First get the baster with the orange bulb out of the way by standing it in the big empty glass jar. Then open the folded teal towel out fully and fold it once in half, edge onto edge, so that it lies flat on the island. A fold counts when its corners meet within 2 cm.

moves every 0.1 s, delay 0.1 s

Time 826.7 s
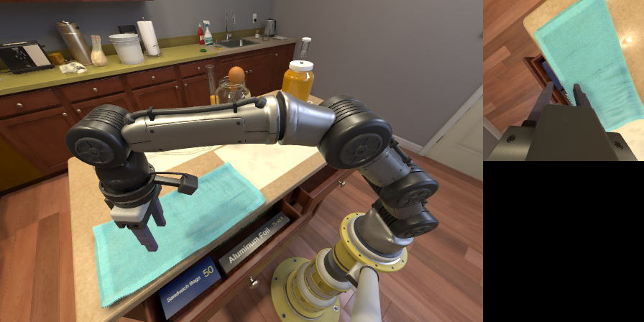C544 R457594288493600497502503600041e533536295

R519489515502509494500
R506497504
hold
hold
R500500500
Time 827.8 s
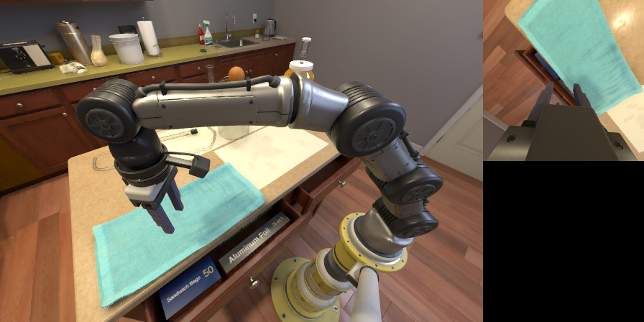C544 R464590293500600500513500599041e537533298

done
